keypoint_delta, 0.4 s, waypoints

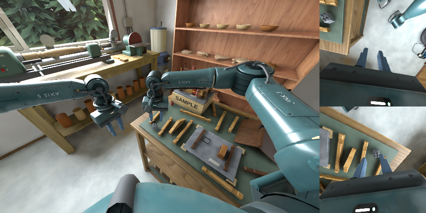R -17 393 371, 1 100 0, -100 1 5, 37. L -182 375 287, 9 99 -8, -62 0 -79, 29. Base. Camera 498, 0 64 77, 100 0 0

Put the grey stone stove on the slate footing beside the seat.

R491556515499501497500500504 L481500495518499497504498506 B500500500
